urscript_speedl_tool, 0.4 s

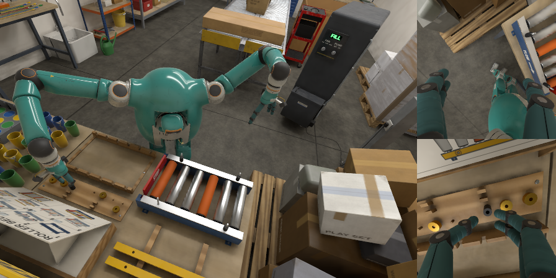R -528 850 454, 0 100 1, -88 0 47, 27, tips 0 -23 145, 12 21 146, -12 22 146. L 330 592 721, 0 100 0, -78 0 -62, 126, tips 0 75 145, 12 -74 147, -12 -74 147. Base. Camera 930, 9 73 67, 99 -12 0

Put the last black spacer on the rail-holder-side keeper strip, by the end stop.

speedl(in_tool([0.000, 0.000, 0.095, 0.01, 0.00, 0.00]), a=5) # right
rq_move(216) # right
set_thumb([0.000, 0.011, 0.000]) # right
set_index([0.000, -0.010, 0.000]) # right
set_middle([0.000, -0.009, 0.000]) # right
speedl(in_tool([0.000, 0.000, 0.000, 0.00, 0.00, 0.00]), a=5) # left
rq_move(0) # left
set_thumb([0.000, 0.000, 0.000]) # left
set_index([0.000, 0.000, 0.000]) # left
set_middle([0.000, 0.000, 0.000]) # left
set_base([0.000, 0.000, 0.000])
